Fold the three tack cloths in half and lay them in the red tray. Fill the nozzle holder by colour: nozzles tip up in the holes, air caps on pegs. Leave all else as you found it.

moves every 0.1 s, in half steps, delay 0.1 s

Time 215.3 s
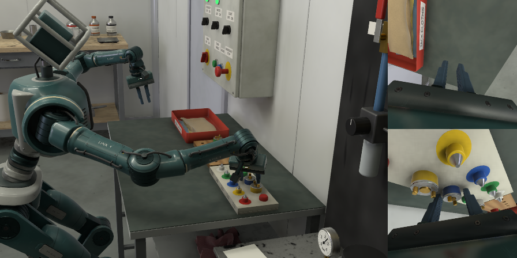C520 R549660579518582554405500532046e468626526 L449636715520598505405521476020e372598744

R499474498e502482494
R500468506
R502468517
R495476534
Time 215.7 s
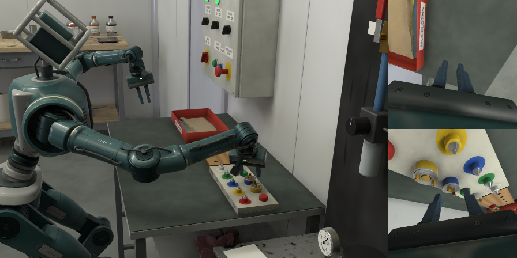C520 R548654580519582554405500532046e468623525 L449636715520598506405521476020e372598744

R490482547
R484484560
R482486568
R483488574
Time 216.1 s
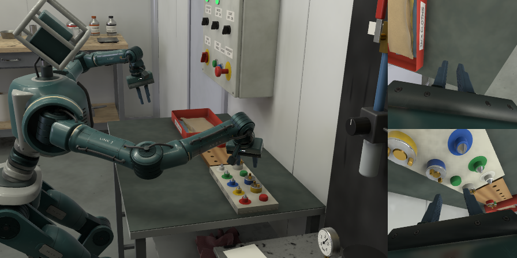C520 R546650590518582554405500532046e470622529 L449636715520598506405521476020e372598744

R481490582
R480490584
R480492584e513492538
R482494584
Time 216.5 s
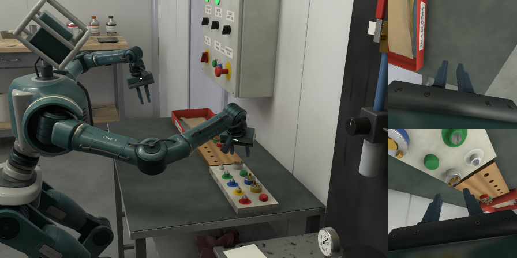C520 R542648608518582554405500532046e472622535 L449636715520598506405521476020e372598744

R482496584
R482500584
R482502584
R480504584
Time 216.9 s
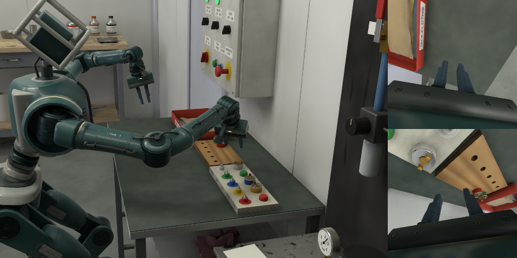C520 R538647626518582554405500532046e474621545 L449636715520598506405521476020e372598744

R480506584
R480508584
R480510584
R482514576e497494557
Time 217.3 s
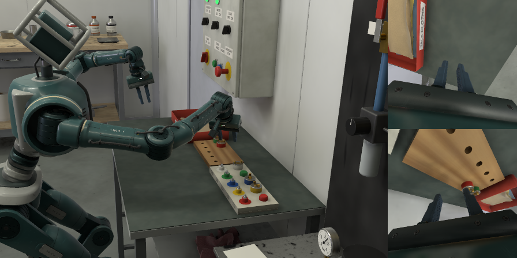C520 R534649644518582554405500532046e475621558 L449636715520598506405521476020e372598744

R484514568e495494552
R484516562e494496548
R486518554
R494526538
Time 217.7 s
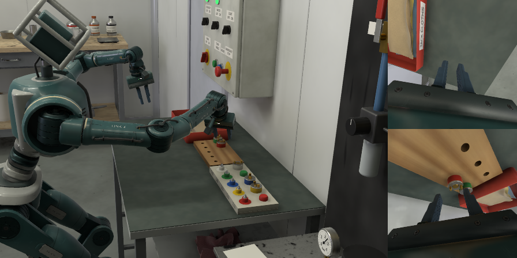C520 R530652658518582554405500532046e474620570 L449636715520598506405521476020e372598744

R499534520
R500534506
R501530498
R499522496
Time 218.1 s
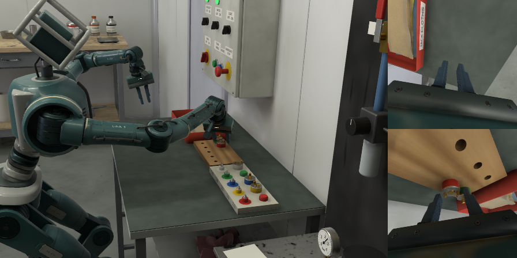C520 R530659662518582554405500532046e472622575 L449636715520598506405521476020e372598744

R499516498
R499508498
R501504498
hold
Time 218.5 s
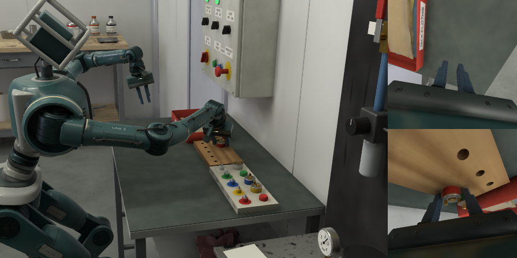C520 R530662662518582554405500532046e472624574 L449636715520598505405521476020e372598744

R500500500
R500500500500500500497
hold
R500500500500500500497
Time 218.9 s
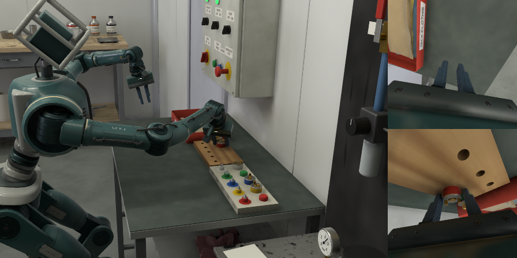C520 R530662662518582554405500532043e472624574 L449636715520598505405521476020e372598744

hold
R500500500500500500497
hold
R500500500500500500497
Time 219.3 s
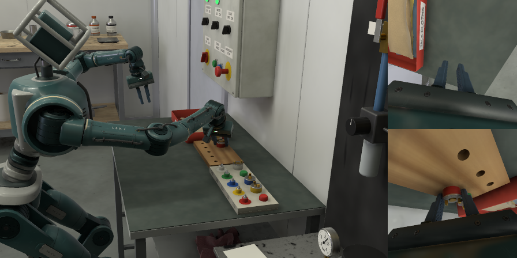C520 R530662662518582554405500532036e472624574 L449636715520598505405521476020e372598744

hold
R500500500500500500497
R500500500500500500497
R500500500500500500497
R500500500500500500497
R500500500500500500497
R500498500500500500497
R500492500500500500497
R501484502500500500497
R501474502500500500497
R501468498500500500497
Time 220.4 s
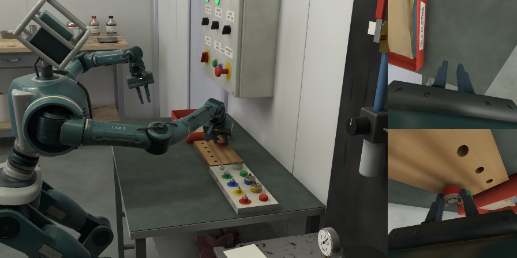C520 R530659662518582554405500532036e472623574 L449636715520598506405521476020e372598744

R500464484500500500497
R505464466500502500497
R511466449500504500497
R518468441500504500497
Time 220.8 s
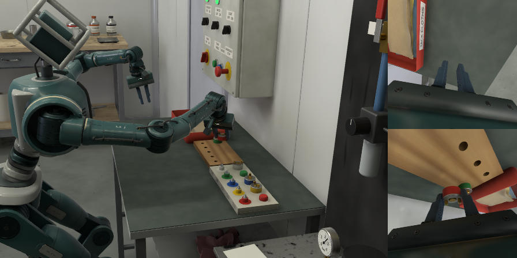C520 R531652657519582554406500533036e474621571 L449636715520598505405521476020e372598744

R521470429500504500500
R523474419500506500500e506490436
R522478415500506500500
R523482413500506500500
